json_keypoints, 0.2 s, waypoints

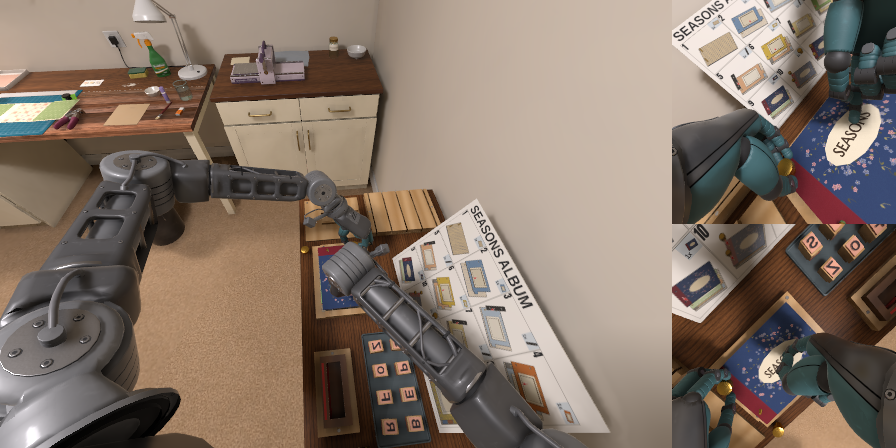R 421 274 72, 37 75 -55, -24 -50 -83, 0, tips 33 78 94, 29 110 121, 5 40 64, -10 37 58. L 511 307 31, 0 1 -100, -51 86 1, 22, tips 15 -28 124, 24 -65 125, 7 -65 125, -10 -40 66. Base. Head 48 55. Camera 209 54 687, 39 43 -82, 74 -67 0
{"right": {"points": [377.0, 184.7, 138.8, 423.9, 279.3, 80.8, 419.1, 269.4, 64.2], "thumb": [32.8, 78.2, 94.1], "index": [29.0, 109.9, 121.3], "middle": [5.4, 40.4, 64.3], "ring": [-10.3, 37.5, 58.5]}, "left": {"points": [511.6, 306.1, 151.2, 500.7, 325.2, 31.4, 521.9, 289.2, 31.0], "thumb": [15.5, -28.3, 124.0], "index": [23.8, -65.2, 125.1], "middle": [6.6, -65.0, 125.3], "ring": [-9.8, -40.0, 65.8]}, "base": [0.0, 0.0, 0.000], "head": [0.832, 0.953]}

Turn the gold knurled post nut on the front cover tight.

{"right": {"points": [376.7, 184.0, 134.1, 424.0, 279.1, 77.4, 419.1, 269.4, 60.6], "thumb": [32.8, 78.1, 94.0], "index": [28.7, 118.2, 118.2], "middle": [5.3, 40.8, 64.0], "ring": [-9.9, 37.5, 59.0]}, "left": {"points": [510.2, 305.2, 151.2, 496.4, 318.6, 31.3, 523.5, 292.9, 31.2], "thumb": [15.4, -29.4, 124.0], "index": [23.8, -62.8, 125.0], "middle": [6.6, -61.9, 125.1], "ring": [-9.8, -40.0, 65.9]}, "base": [0.1, 0.0, 0.000]}
